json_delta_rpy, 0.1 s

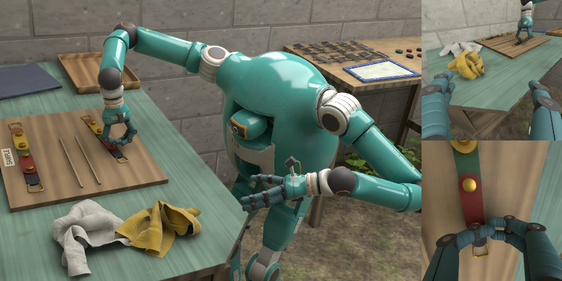R 421 -302 33, -13 6 -99, -95 27 14, 0, tips 0 -4 127, 12 4 130, -12 4 130. L 398 205 104, 47 -82 -33, -88 -47 -8, 126, tips 0 75 145, 12 -74 147, -12 -74 147. Base. Camera 1355 812 850, -69 -55 -48, -66 75 9

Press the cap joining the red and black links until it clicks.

{"right": {"position": {"x": 0.1, "y": 0.0, "z": 6.0}}}
